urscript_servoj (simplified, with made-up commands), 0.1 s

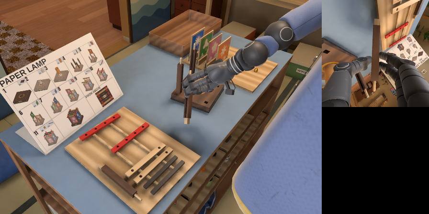R joints 67 62 -112 131 -5 -38 38, 595 -144 162, 54 47 -70, 3 82 57, 13, tips 0 -19 176, 15 17 178, -15 17 178. Torso joints 915. Base. Camera 29 404 797, 60 -43 -68, -58 -81 0
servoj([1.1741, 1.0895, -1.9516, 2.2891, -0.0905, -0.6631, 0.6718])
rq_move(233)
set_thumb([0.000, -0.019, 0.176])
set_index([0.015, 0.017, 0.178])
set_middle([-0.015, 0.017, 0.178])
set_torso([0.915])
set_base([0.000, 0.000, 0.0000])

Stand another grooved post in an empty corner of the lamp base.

servoj([1.1149, 1.1498, -1.9555, 2.2937, 0.0826, -0.6410, 0.3722])
rq_move(255)
set_thumb([0.000, 0.011, 0.161])
set_index([0.015, -0.007, 0.167])
set_middle([-0.015, -0.006, 0.167])
set_base([0.000, 0.000, -0.0001])
